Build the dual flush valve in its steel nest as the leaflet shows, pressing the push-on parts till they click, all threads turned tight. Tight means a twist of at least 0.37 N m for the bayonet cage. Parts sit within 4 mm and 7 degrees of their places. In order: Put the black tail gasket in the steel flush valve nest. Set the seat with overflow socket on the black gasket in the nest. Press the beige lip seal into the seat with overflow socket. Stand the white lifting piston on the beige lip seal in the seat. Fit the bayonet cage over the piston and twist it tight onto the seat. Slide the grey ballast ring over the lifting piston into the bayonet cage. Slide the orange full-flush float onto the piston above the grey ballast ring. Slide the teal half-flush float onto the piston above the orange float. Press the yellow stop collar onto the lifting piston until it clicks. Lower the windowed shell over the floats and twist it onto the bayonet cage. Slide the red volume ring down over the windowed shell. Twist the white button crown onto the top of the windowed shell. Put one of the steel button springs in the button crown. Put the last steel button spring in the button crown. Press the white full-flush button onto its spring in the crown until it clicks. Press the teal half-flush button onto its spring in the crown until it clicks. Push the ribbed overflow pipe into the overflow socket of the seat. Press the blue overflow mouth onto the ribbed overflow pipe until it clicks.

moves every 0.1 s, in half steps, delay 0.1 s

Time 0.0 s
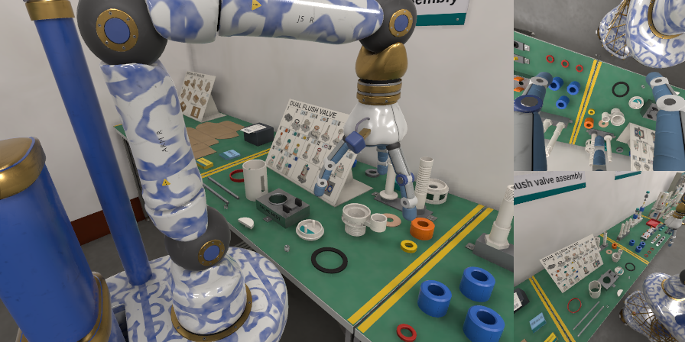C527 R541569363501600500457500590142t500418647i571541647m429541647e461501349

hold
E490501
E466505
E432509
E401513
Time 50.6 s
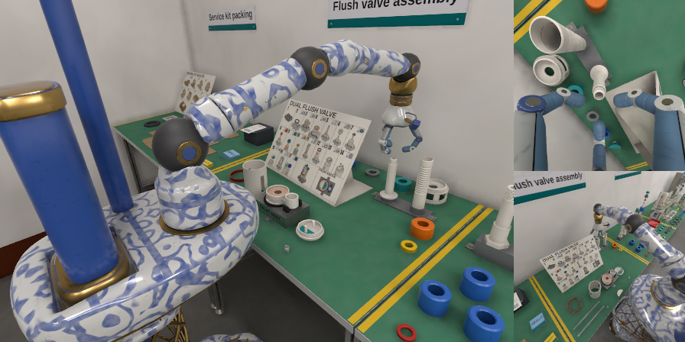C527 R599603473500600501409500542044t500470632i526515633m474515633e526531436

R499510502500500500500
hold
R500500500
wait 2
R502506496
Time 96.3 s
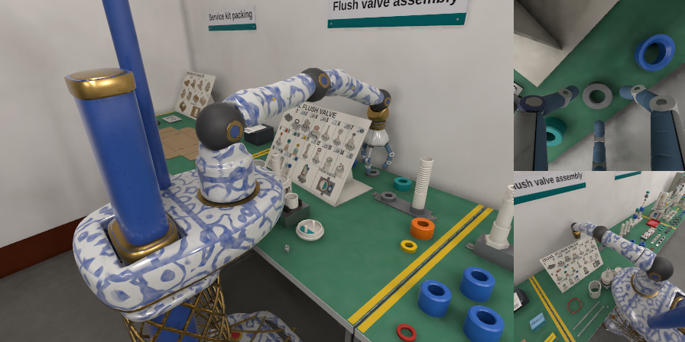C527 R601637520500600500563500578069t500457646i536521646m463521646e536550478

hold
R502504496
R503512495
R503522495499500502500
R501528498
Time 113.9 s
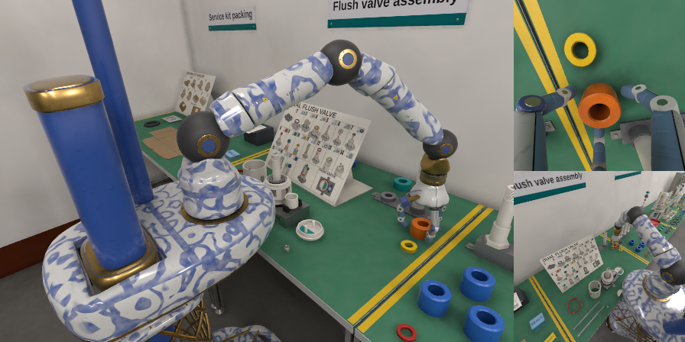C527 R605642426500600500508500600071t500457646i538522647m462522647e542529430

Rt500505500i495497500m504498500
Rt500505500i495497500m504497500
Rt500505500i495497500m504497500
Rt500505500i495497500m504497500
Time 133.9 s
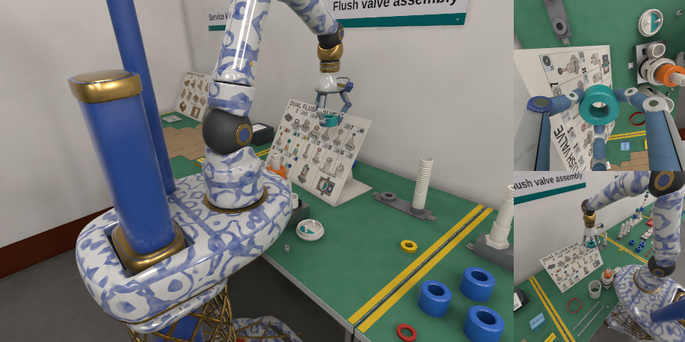C527 R551580492501600499400501508050t500467646i528517646m471517646e502480440

hold
B497501500
B487502500
B472504500
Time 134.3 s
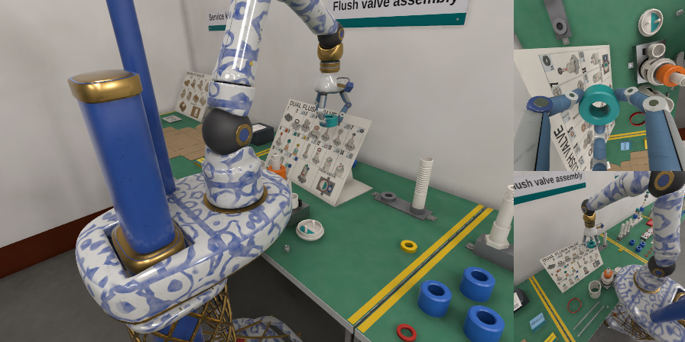C527 R551580492501600499400501508050t500467646i529516646m472517646e501480440

B459506500
Ri479488491m519488492 B449508500
B442510499
B440510499
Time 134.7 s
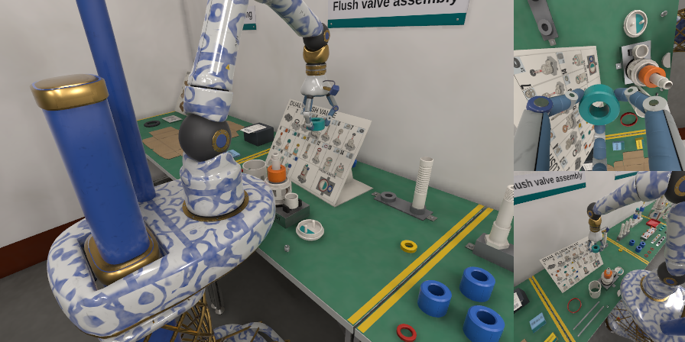C527 R537580484501600499400501508050t500467646i529516646m472517646e487480432

B442510499
B447508500
B456507500
B469505500
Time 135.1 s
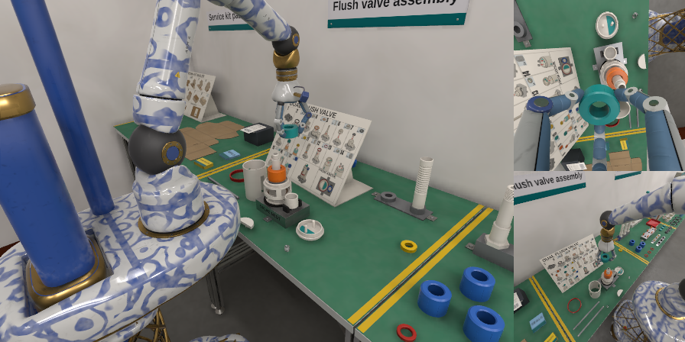C527 R515580472501600499400501508050t500467646i528516646m471517646e465480421

B483503500
hold
hold
hold
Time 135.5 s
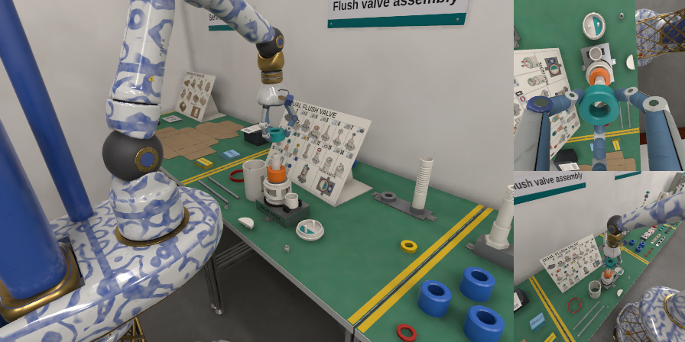C527 R507579468501600499400501508050t500467646i528516646m471517646e457480416

hold
hold
R500508500
R497518501
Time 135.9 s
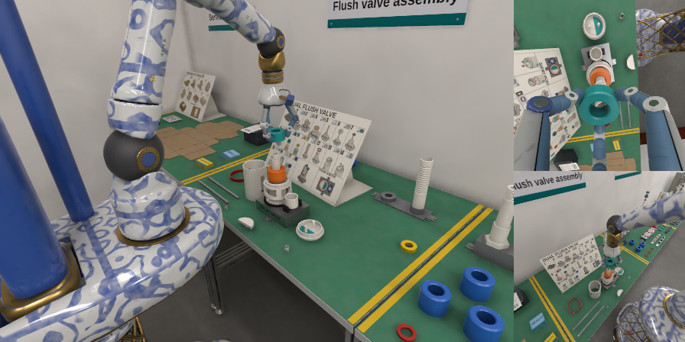C527 R507580468501600499400501508050t500467646i528516646m471517646e458480416

R496530500
R496536500
R497532501
R498522499
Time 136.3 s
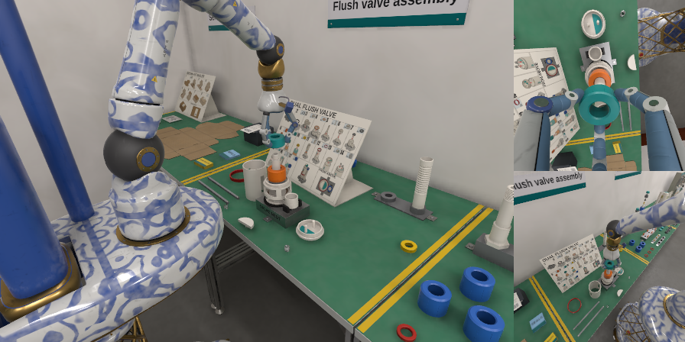C527 R507585468501600499400501508050t500467646i528516646m471517646e459481418

R499510497
R500504500
hold
hold
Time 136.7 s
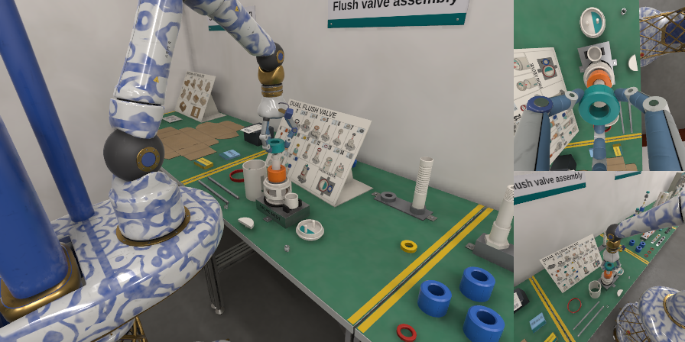C527 R506588468501600499400501508050t500467646i528516646m471517646e460482419

hold
R502510496m519487492
R502522496501500503500
R502530496
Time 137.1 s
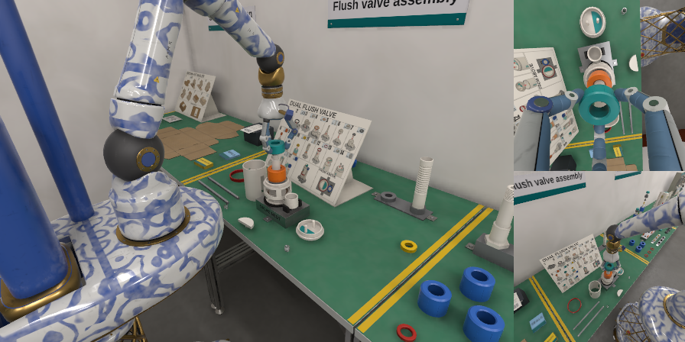C527 R507590468501600499400501508050t500467646i528516646m471517646e460482420

R501532498
R498526499
R500516500
R500508500
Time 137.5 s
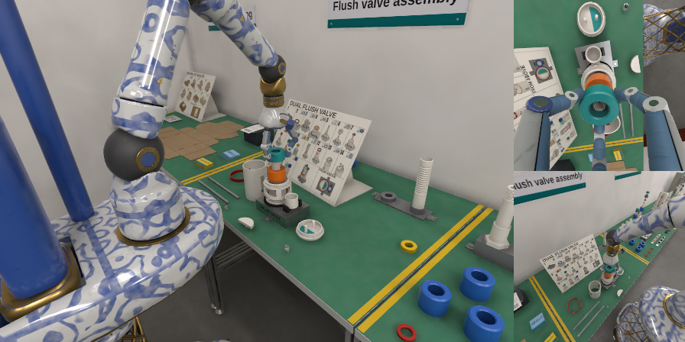C527 R507596468499600500400499508050t500467646i528516646m471517646e463484422

hold
hold
hold
R500508500
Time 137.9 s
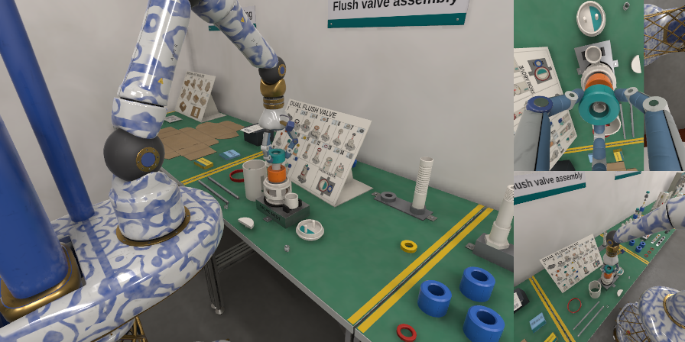C527 R507597468499600500400499508050t500467646i528516646m471517646e463484422

R500518500
R501524498
R501526498
R500522500
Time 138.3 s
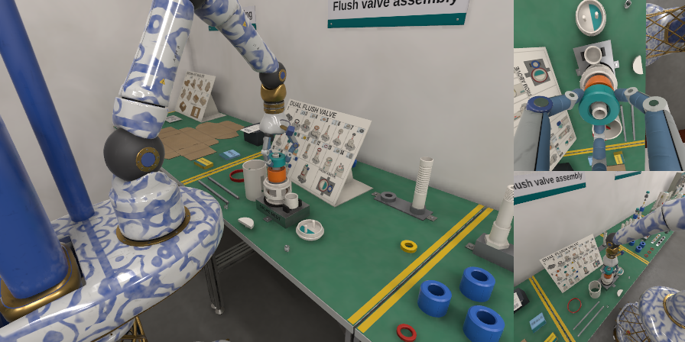C527 R507601468499600500400499508050t500467646i528516646m471516646e465486423

R498514499
R498506499
hold
hold
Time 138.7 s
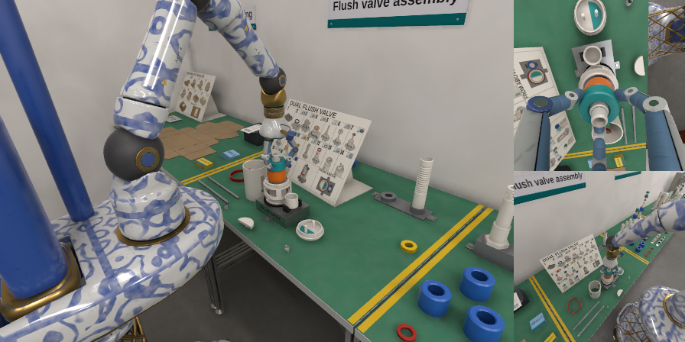C527 R507603468499600500400499508050t500467646i528516646m471516646e466487425

hold
Rt500509498i489494497m510494497
Rt500501500i499500500m501500500
Rt500499500i501500500m499500500
Rt500498500i501500500m499500500
Rt500498500i502500500m499501500
Rt500498500i502501500m498501500
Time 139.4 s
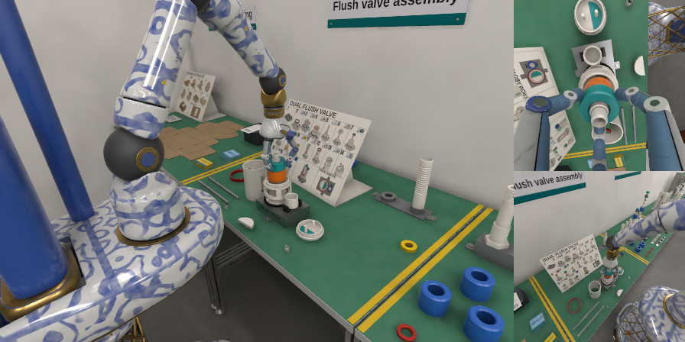C527 R507603468500600500400500508054t500465647i530517647m469518646e466487425

Rt500497500i503502500m497502500
hold
Ri502502500m499501500
hold
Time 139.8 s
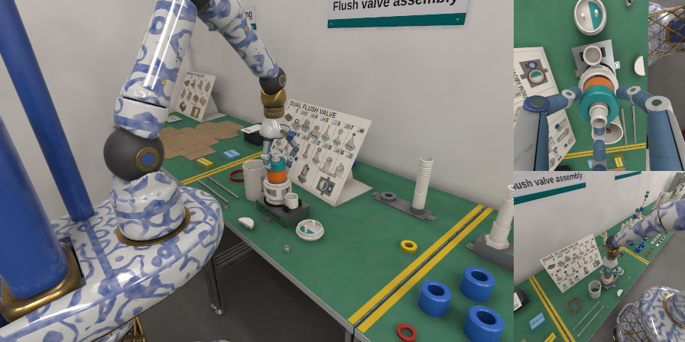C527 R507603468499600500400500508061t500461647i533519647m466519646e466487425

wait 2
R500498500
hold
R500494500
R500492500
R500490500
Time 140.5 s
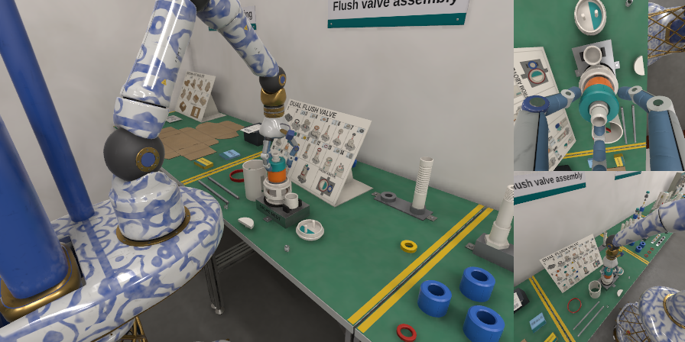C527 R507603468500600500400500508062t500461647i533520647m466520646e466487424

R500490500
R500490500
hold
R500496500
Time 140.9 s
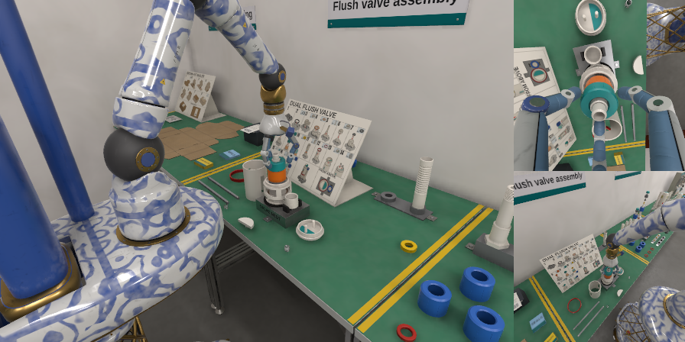C527 R507601468500600500400500508062t500461647i533520647m466520646e465486423

hold
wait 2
R500498500t500501500i499499500
R500492500t500513497i484491495m515491496
R500482500t500502500i498498500m502499500
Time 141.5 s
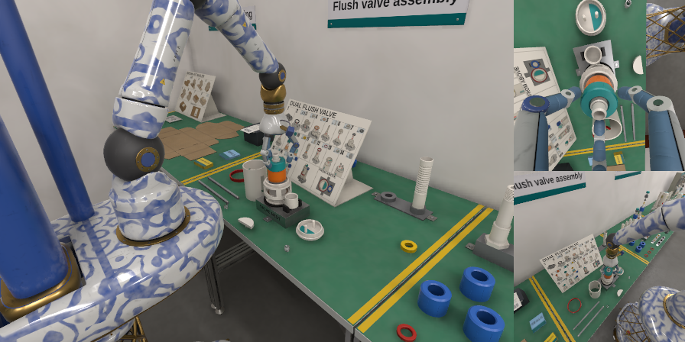C527 R507600468499600500400500508062t500461647i533520647m466520646e465486423

R503472499t500509498i489493497m510494497
R508456493t500496502i505503502m496502502
R521446484500502500500t500498501
R552458461500508500500t500496501
